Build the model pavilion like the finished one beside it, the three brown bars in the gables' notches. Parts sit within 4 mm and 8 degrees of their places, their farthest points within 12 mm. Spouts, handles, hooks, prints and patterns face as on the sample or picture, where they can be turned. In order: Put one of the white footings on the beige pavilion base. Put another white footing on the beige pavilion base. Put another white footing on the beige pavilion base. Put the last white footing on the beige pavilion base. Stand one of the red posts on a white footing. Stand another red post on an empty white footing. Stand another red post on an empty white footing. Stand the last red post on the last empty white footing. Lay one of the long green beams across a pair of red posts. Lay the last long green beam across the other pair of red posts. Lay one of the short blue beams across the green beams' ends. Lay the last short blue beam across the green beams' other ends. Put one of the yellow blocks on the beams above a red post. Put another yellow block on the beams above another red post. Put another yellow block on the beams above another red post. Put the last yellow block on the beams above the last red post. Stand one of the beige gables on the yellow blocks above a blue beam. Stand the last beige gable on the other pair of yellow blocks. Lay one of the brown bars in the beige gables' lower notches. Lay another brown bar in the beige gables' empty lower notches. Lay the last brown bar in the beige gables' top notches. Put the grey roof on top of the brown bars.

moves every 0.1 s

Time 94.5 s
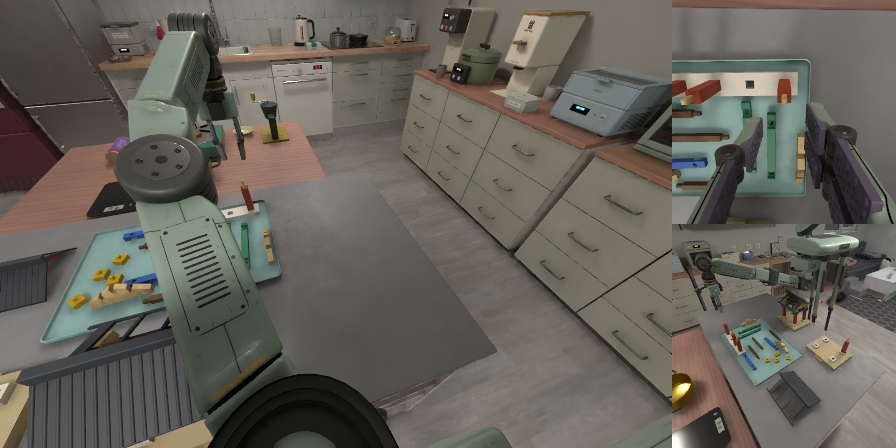C545 R429578399500600499595500531036e446546316

Re503490497
R500500500e504490498
Re505490498
Re506490498
Re506490499
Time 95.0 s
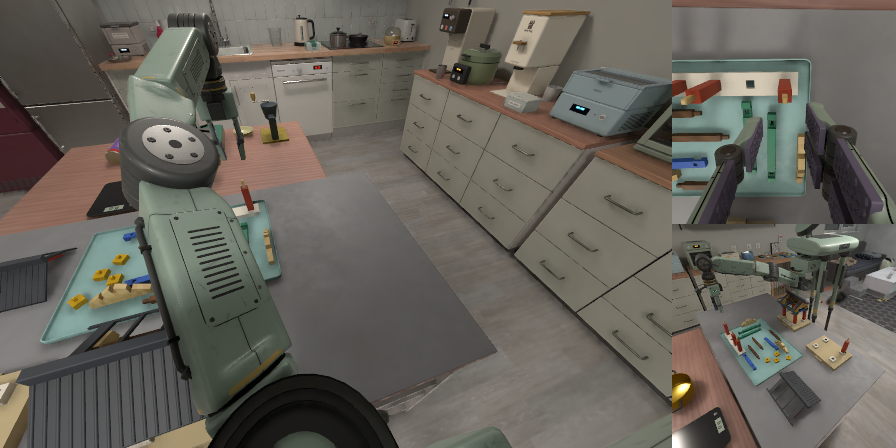C545 R429578399500600499595500532036e448540314

Re507491499
Re507491499
Re507492500
hold
hold
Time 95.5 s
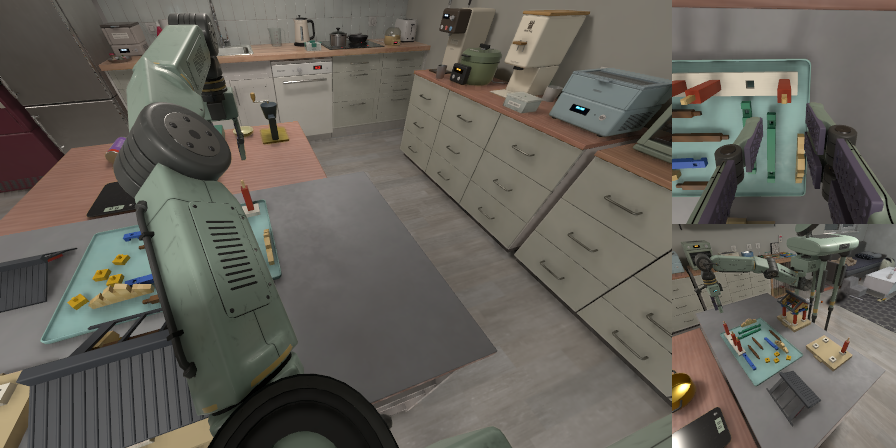C545 R429578399500600499595500532036e452536314

hold
R500510499
R500520499
R500526500e486504494
R500527501e484510495
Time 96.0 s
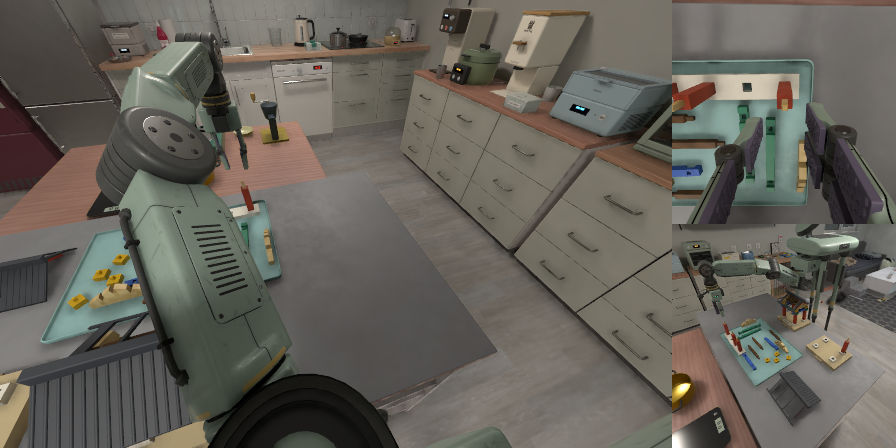C545 R429587399500600499595500532036e448537312

R500524500e484511496
R500517500e488509497
R500509500
hold
hold
hold
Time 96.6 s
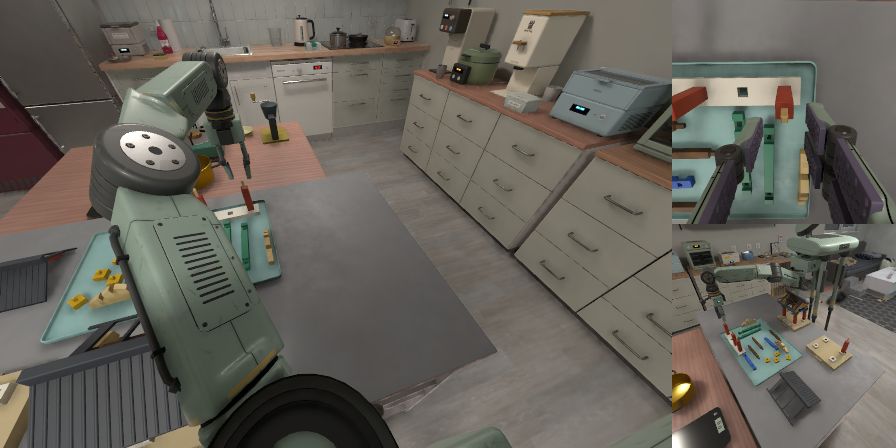C545 R429593399500600499595500532036e443540311

R500508500500499500500e495505498
R500518500500498500500e491509497
R500526500e490510497
R501528500e490511497
R500527500e492509498
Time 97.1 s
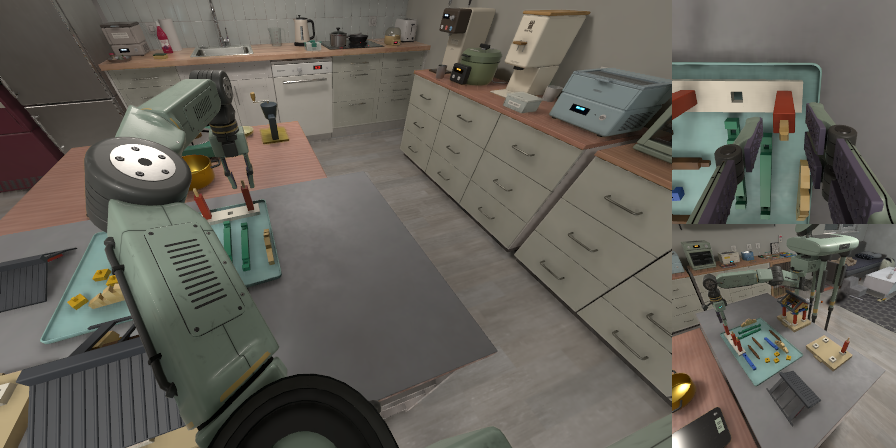C545 R430602399500600499594500533036e439545310

R499525499
R500519500
R501514500500500500475
R500508500
R500503500
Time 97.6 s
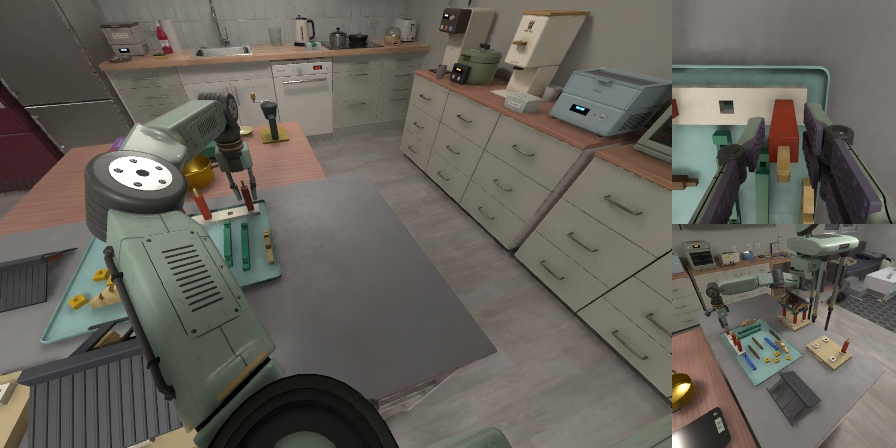C545 R429612399500600499594500533030e437548309

hold
R500500500
hold
hold
R500489500
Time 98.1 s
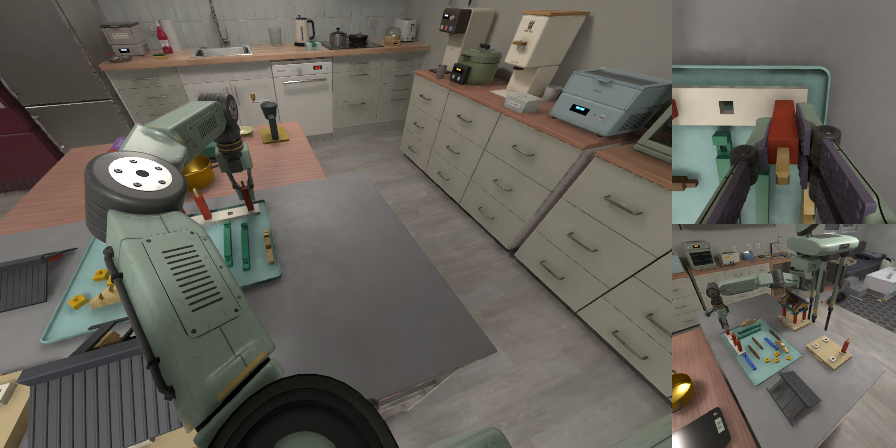C545 R429612399500600499594500533019e437548309

R499478498
R496469491499500500500e498492493
R491469481e488493484
R485473468e474495470
R480480458e467496459
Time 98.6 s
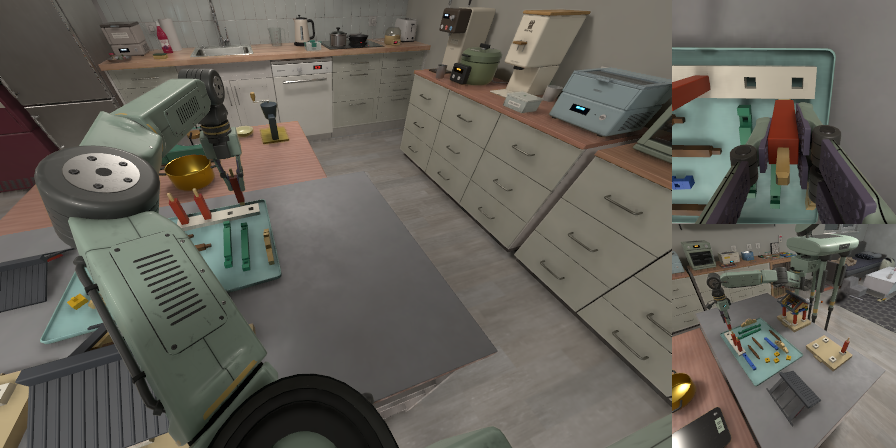C545 R427599393500600499594501533019e432544302

R477487453e466500454
R478491452e472498454
R477494451e474502453
R477494451499501500500e477505454
R477496451
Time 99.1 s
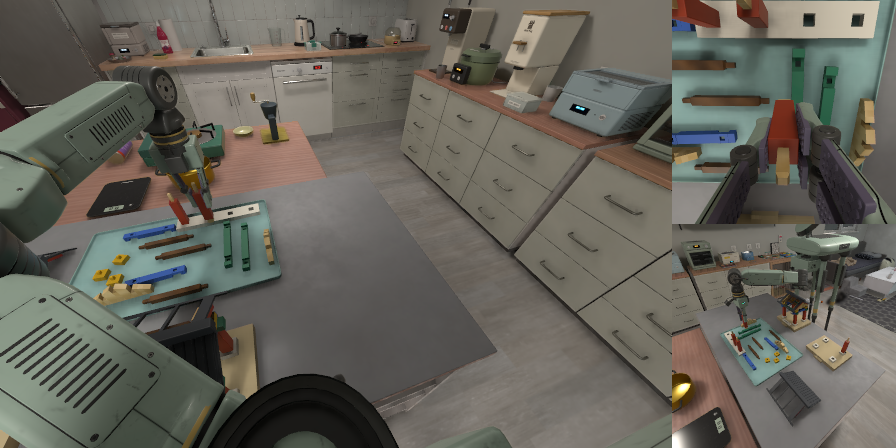C545 R415593368499600499594501533019e416544276

R478497453
R477498451
R477499450500501499500
R477499451
R477499451
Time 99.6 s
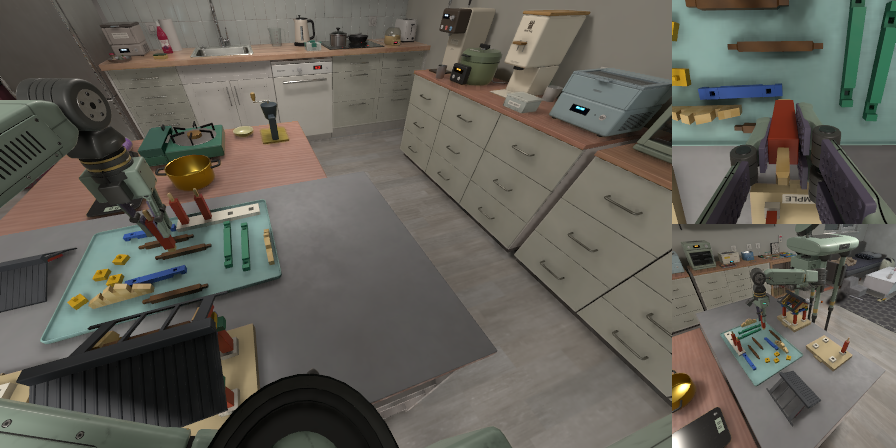C545 R401591339499600500595501532019e411543250

R478500451
R478500453
R476500451499501500500
R477500452
R478501452
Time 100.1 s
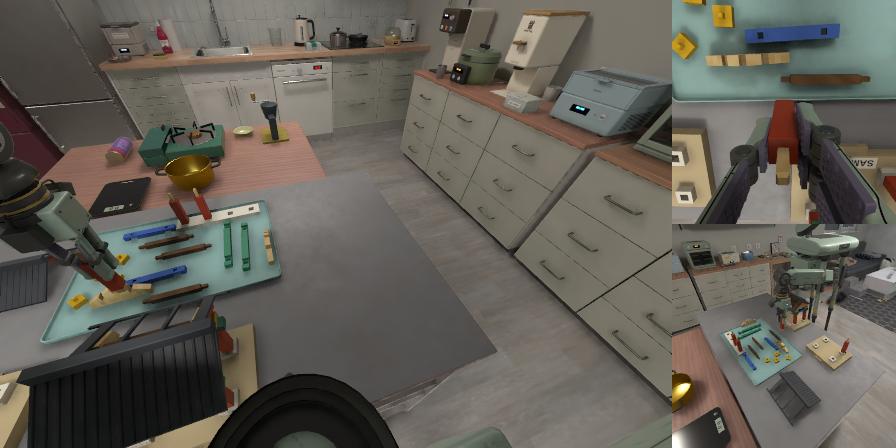C545 R389591312499600499595501531019e413544226

R478501452
R477501451
R477502452
R477503451499501500500
R477503451e514501473
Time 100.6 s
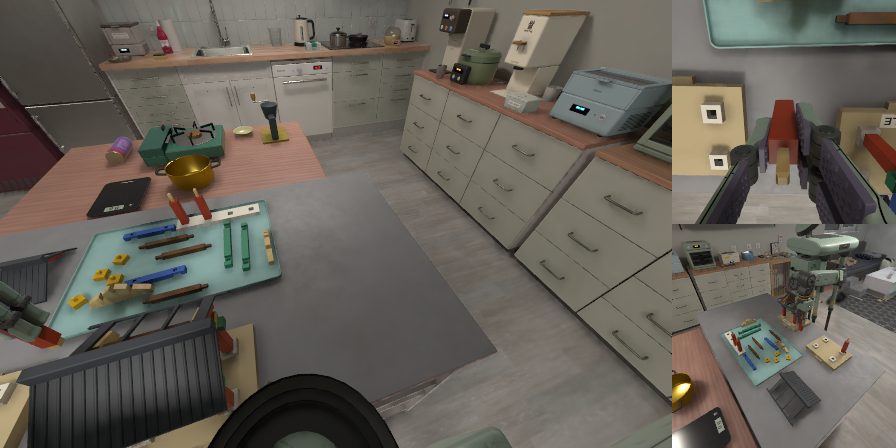C545 R377592286500600499595501530019e418548208

R477503451e514500475
R478503453500500500500
R479505455
R479506457
R482509463
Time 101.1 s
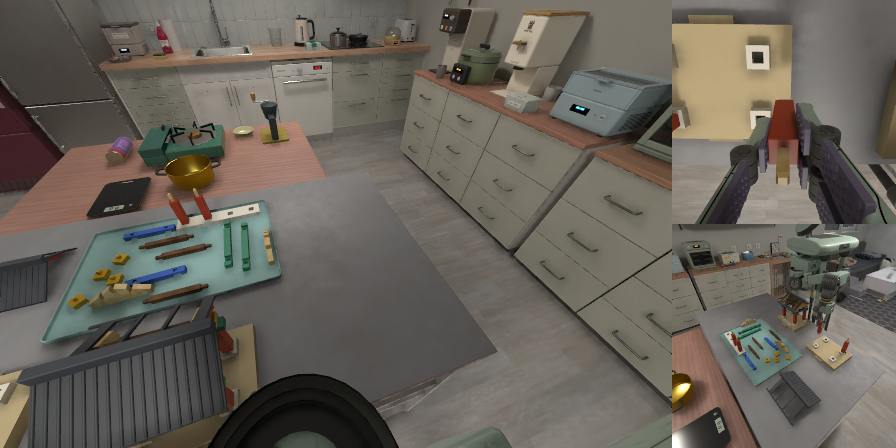C545 R366594262500600499595500530019e425551196

R486512469
R492514481
R496514491
R498509497
hold
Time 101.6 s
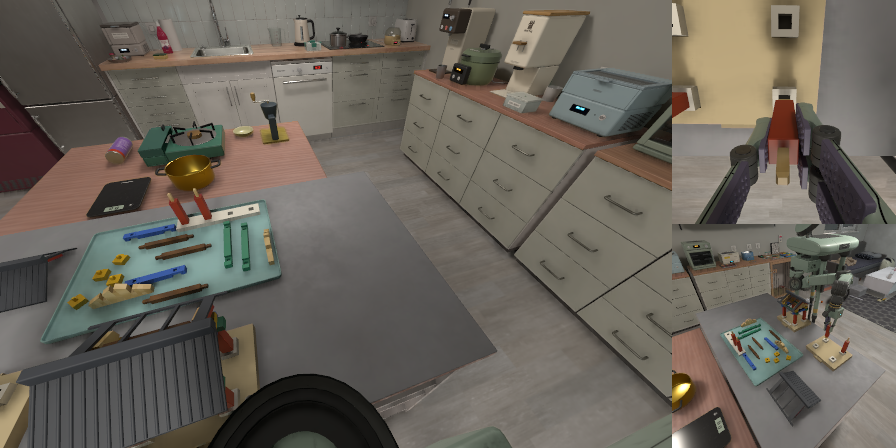C545 R360601250500600499595500530019e426555191

hold
hold
R500501501
R500504501
R501506500499500501500
R500506500
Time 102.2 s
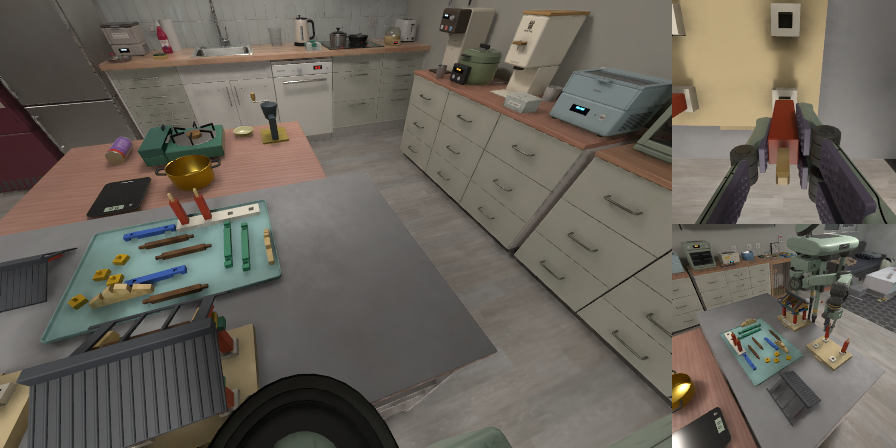C545 R360602251499600498595501530019e426555191

R500505500500500500500
R500505501
R500505500
R500505500
R500506500
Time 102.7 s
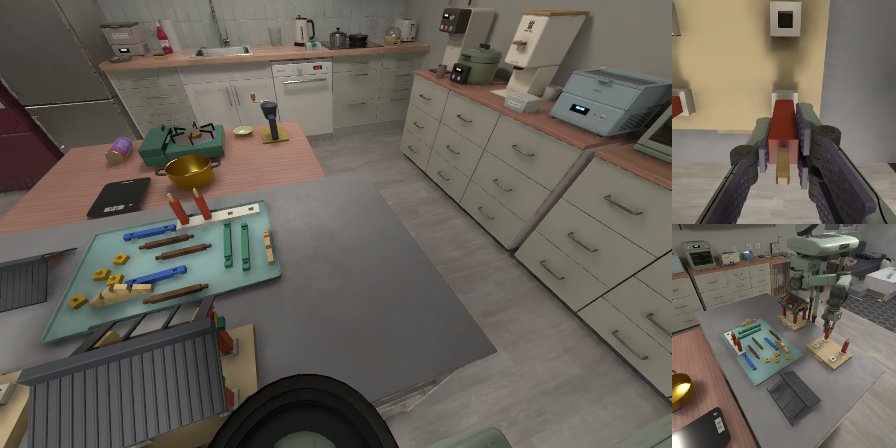C545 R360605251499600498595501530019e426556191

R500507500
R500507499
R500508499
R500508499
R500508499
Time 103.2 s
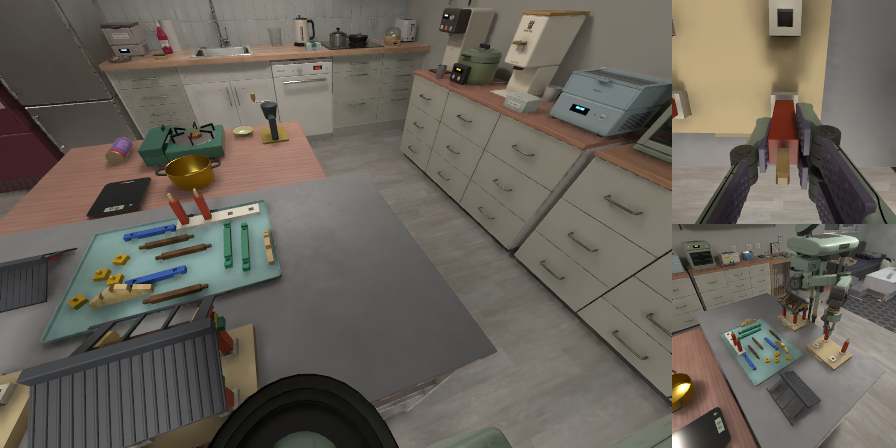C545 R360607251499600498595501530019e426558191

R500510499
R500512500
R499501500500500500500
hold
hold
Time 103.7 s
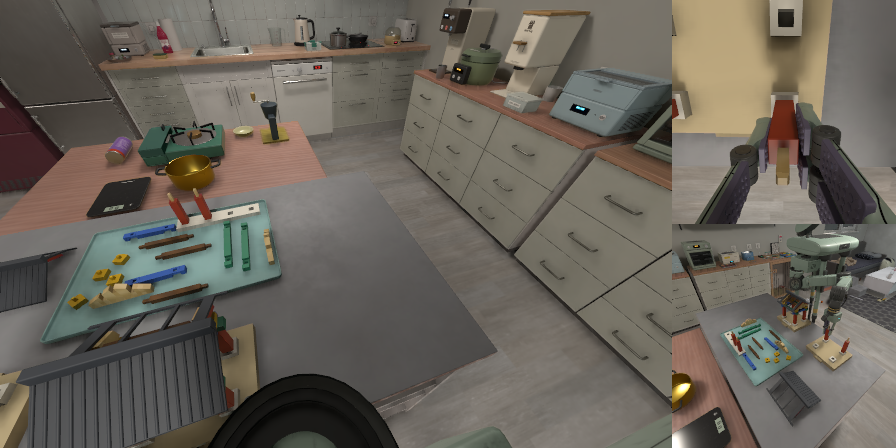C545 R360607251499600499595501530019e426557190

hold
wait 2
R500503499
R500505499
R500506500
R500506500499500499500
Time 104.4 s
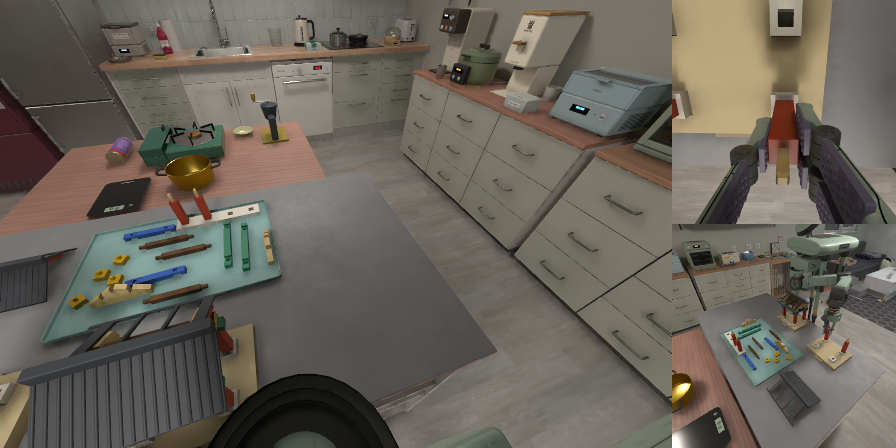C545 R360607251499600499595502530019e426558190

hold
hold
R500503499500500500510
R500501499500500500512
R500500500
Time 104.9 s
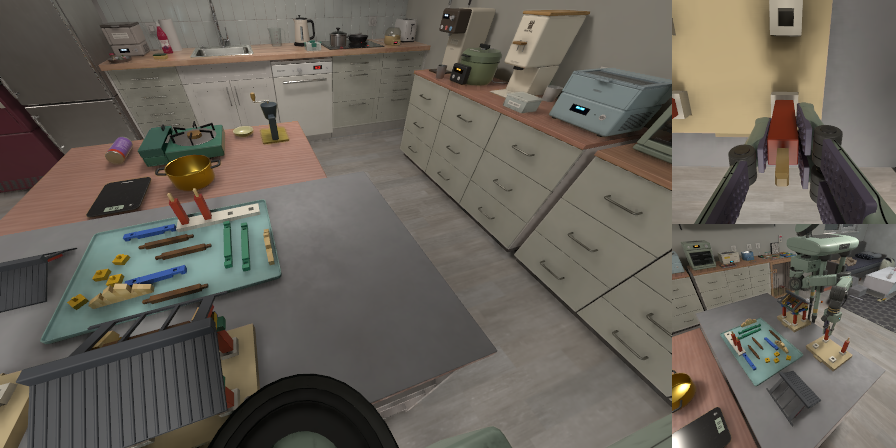C545 R360608250499600499596501530023e426558190

R500498500
hold
R500498500
R500489500
R500478500
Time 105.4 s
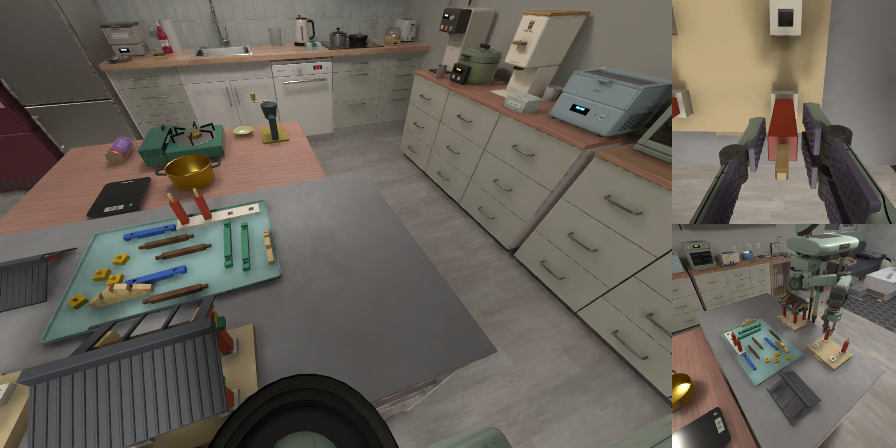C545 R360605250499600498595502530031e427556190

R501467501
R502459504
R509458513
R517461524500500499505
R524470534e494488515
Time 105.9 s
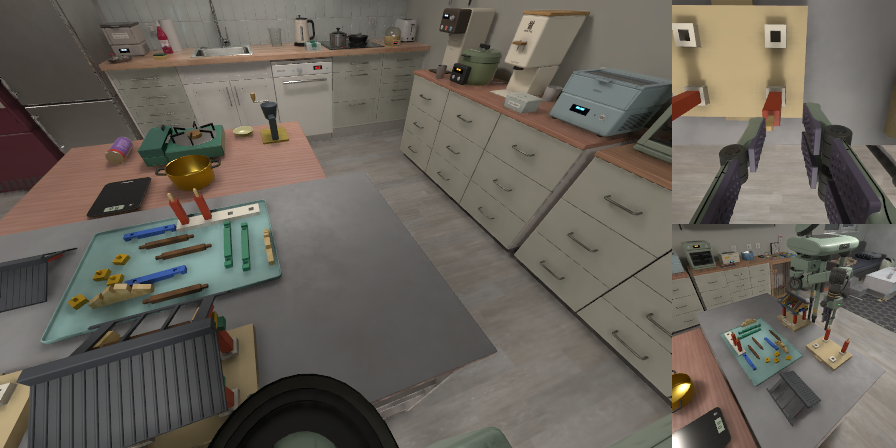C545 R364585256499600499596501530032e427546195

R528480541e491495515
R529488543e490498516
R530492544e491495518
R531495545e488499521
R531497545500499500500e487500522
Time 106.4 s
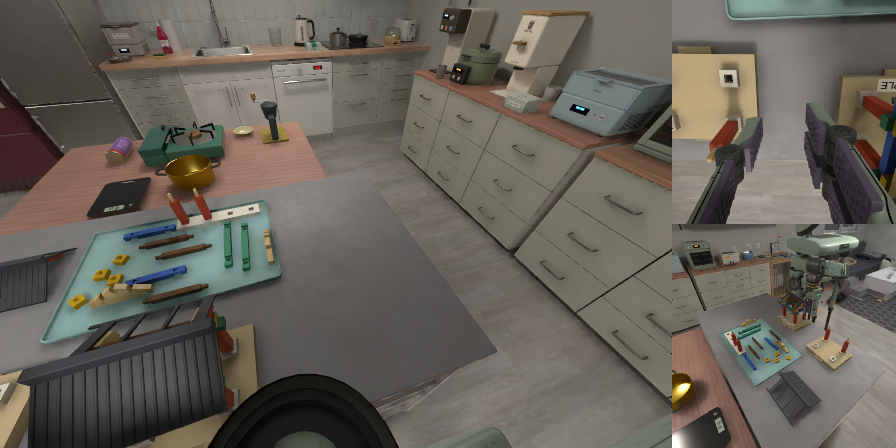C545 R378578277499600498596501530036e422544205

R530500545
R531501546
R531502544501500499500e488500528
R531502544e488501531
R530503545e489500534
